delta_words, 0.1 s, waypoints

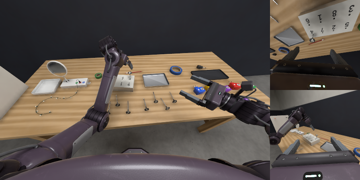R 244 304 276, -74 7 67, 67 -5 74, 110. L -77 373 521, 23 85 47, -90 1 43, 110. Camera 570, 0 78 63, 100 0 0

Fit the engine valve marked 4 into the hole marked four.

R away 1 L left 3 up 6 near 2 tipaway 0
